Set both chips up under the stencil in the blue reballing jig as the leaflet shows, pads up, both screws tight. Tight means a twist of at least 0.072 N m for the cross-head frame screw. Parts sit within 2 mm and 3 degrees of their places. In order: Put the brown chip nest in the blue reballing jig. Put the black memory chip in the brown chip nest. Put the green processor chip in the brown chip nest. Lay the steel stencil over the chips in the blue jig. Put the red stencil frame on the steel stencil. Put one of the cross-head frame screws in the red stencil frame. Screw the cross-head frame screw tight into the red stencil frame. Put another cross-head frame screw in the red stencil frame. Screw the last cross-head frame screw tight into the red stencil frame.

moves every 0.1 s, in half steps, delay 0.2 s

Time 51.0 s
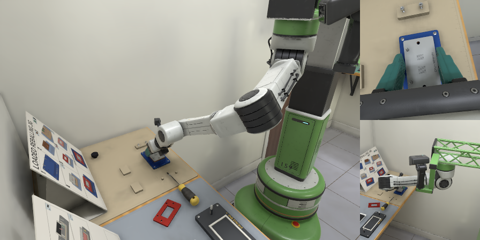C528 R466649457463574556583500555059e548563379

hold
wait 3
R502492499
R502484499500502500500
R503476489500504500500
R504474478498508499503
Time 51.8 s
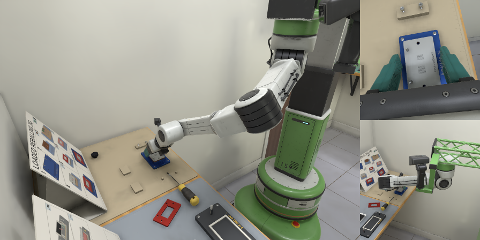C528 R467648457463574556584500555067e548562379

R509478462496512499500
R510482454495518497500
R517486440493522498500
R522492422493530496500
R525494406491534496500
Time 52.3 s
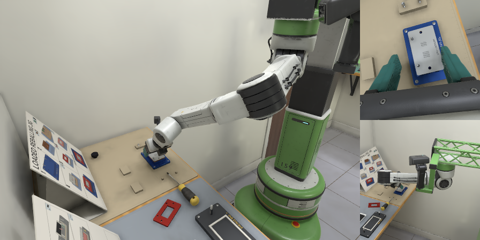C528 R469643446472577557590501543070e551554377

R525496402491536496500
R525496400491536496500
R524498398491536496500
R526498396489536499500
R524496396487536499500
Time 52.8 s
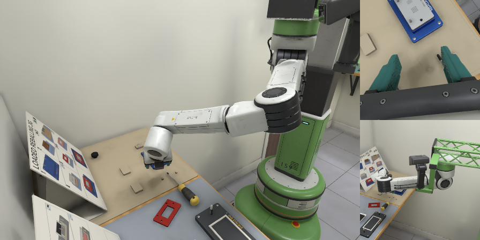C528 R476641420492582557599501512070e558560373

R524496396487536499500
R524498396487536499500
R522502399488536501500
R520506406488536501500
R518514421490534501500
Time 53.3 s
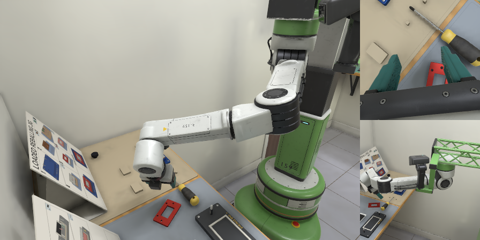C528 R482641392509587548598501479070e557561374

R514522443490530501500
R509526462492524500500
R503522481494516502500
R500516494496510501500
hold
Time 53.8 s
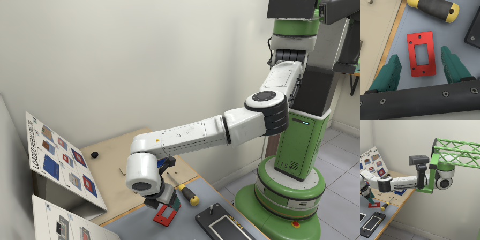C528 R485646379519590539590500456070e552564377

R500502500498500501500
hold
hold
R502506506
R505514511
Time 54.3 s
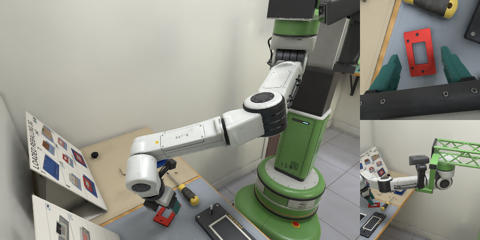C528 R485647379519591538589500454070e552564377

R509522516500502500500
R507524519
R504524515
R505524509
R503518503
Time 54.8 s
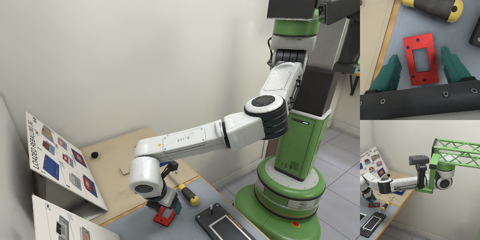C528 R486652382519591538589500454070e553567377

R501512502
hold
R500502500
R499500498500500500479
hold
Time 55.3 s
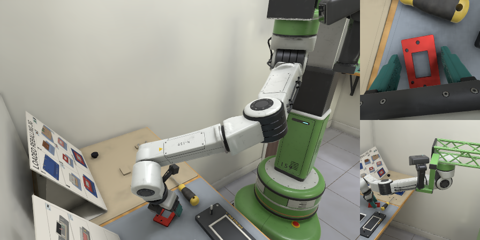C528 R487655383520591538589500454070e553569377

R500498500
hold
hold
hold
hold
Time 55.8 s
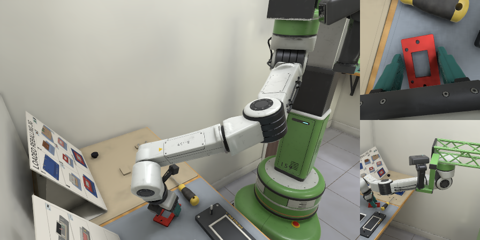C528 R487655383520591538589500454056e553569377

hold
R500500500500500500493
R500500500500500500504
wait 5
R500492500
R500484500
R501472502
R501464504
R497460513500496500500
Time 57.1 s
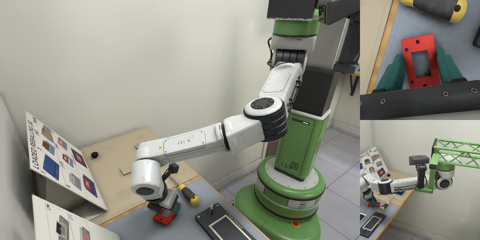C528 R487652383519591538589500454055e554567376

R493462529500490500500
R488470549500482500500
R482478565500476500500e505476495
R478486580502470499500e501478498
R475492592502468499500e500484500
